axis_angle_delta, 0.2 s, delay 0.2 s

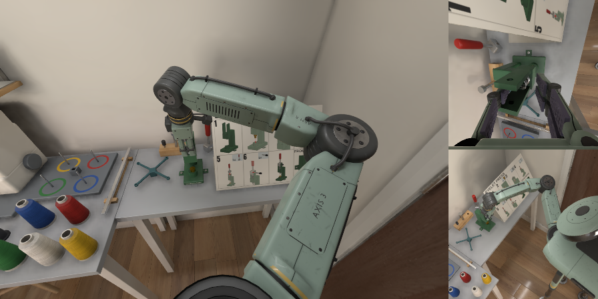R 717 116 186, 31 4 -95, -94 -11 -31, 48. Base. Camera 240 -1 583, 75 -1 -66, -1 -100 0

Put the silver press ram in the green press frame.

position: -0.4 -0.2 4.0; rotation: -0.01 -1.00 0.00 0.5; gripper: 4.4
base: 0.0 0.0 0.0
